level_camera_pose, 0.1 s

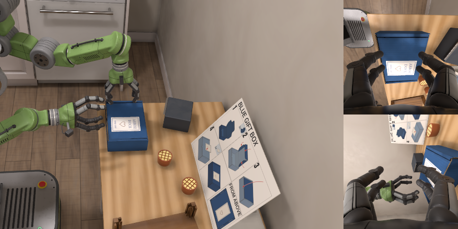R -105 1074 1014, 96 3 29, -3 100 -1, 74, tips 18 -45 147, 18 45 146, -18 45 146, -18 -45 147. L -36 1131 1162, 11 99 -7, 98 -10 15, 75, tips 19 46 146, 18 -46 146, -18 -46 147, -18 46 146. Base. Camera 1264, 10 71 69, 99 -14 0
R474769503596503529497600499074t500500500i500500500m500500500r500500500 L491783541511599493598490515075t500500500i500500500m500500500r500500500 B500500500

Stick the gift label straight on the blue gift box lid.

R474769503596503529497600499075i500501500m500501500r500499500 L488779552516598489598486515075m500501500r500501500
